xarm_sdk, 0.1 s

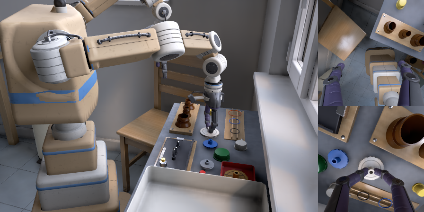R 512 -142 784, 0 0 -100, 3 100 0, 9, tips 0 -13 145, 0 13 146. L 387 136 922, 0 0 -100, 0 -100 0, 126, tips 0 75 146, 0 -74 147. Base. Camera 160 -1008 1311, 17 89 -43, 98 -19 0
right.set_servo_cartesian([511.7, -142.0, 784.5, -179.9, 0.2, 178.4])
right.set_gripper_position(62)
right.move_thumb(0.0, -12.8, 145.4)
right.move_index(0.0, 13.0, 146.0)
left.set_servo_cartesian([386.7, 136.3, 922.3, -179.9, 0.2, 0.0])
left.set_gripper_position(850)
left.move_thumb(0.0, 74.6, 146.0)
left.move_index(0.0, -74.0, 146.6)
base.move(0.0, 0.0, 0.0)

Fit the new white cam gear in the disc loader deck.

right.set_servo_cartesian([510.8, -142.5, 800.1, -179.9, 0.1, 184.4])
right.set_gripper_position(0)
right.move_thumb(0.0, -0.1, 140.5)
right.move_index(0.0, -5.0, 137.8)
left.set_servo_cartesian([386.6, 136.2, 922.5, -179.9, 0.1, 0.0])
base.move(0.2, 0.0, 0.0)
